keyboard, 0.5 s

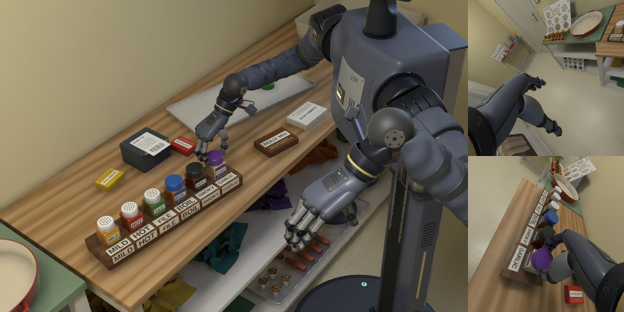R -132 1124 1469, 0 100 0, -82 0 -57, 44, tips 15 16 124, 24 75 125, 7 75 125, -10 41 57, -22 41 52. L 106 774 783, 0 100 0, 96 0 28, 96, tips 15 12 123, 21 -106 124, 4 -106 125, -13 -107 122, -28 -104 102. Base. Camera 1238, -4 61 79, 100 6 0

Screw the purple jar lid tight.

R> a1 w1 e24 x15 ring -1 3 -2
